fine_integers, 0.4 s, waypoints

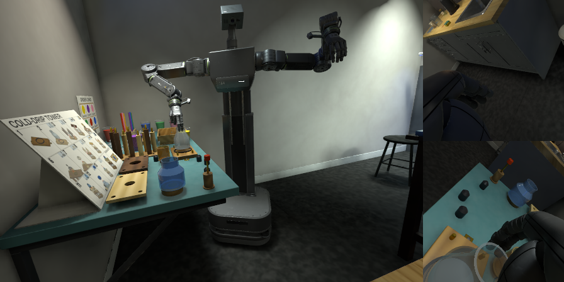R 409 -242 876, 0 0 -100, 91 41 0, 42, tips 13 12 104, 20 66 105, 5 66 105, -8 35 47, -18 35 43. L 353 444 1129, 0 0 -100, -100 0 0, 81, tips 13 10 103, 18 -89 104, 3 -90 105, -11 -90 102, -24 -88 86. Base. Camera 1310 140 1032, -94 -23 -24, -22 97 -7
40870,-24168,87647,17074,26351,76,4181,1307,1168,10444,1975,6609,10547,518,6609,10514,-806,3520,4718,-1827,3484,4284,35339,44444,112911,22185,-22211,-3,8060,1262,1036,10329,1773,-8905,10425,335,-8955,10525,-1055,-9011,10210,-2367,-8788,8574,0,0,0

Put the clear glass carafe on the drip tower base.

40998,-24139,87342,17128,26433,75,2702,1401,2780,10162,1886,5785,10451,513,5770,10325,-818,3446,4775,-1801,3487,4279,35359,44452,112896,22187,-22216,-5,8060,1262,1036,10329,1773,-8905,10425,335,-8955,10525,-1055,-9011,10210,-2367,-8788,8574,-1,0,3
